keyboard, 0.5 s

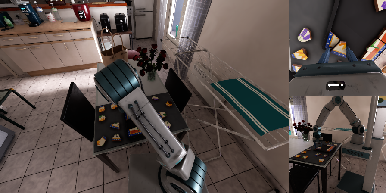R -129 681 443, 0 100 1, 66 0 -75, 52. Base. Camera 1490, 0 74 68, 100 0 0

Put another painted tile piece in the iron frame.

> d2 f5 s1 e1 x4
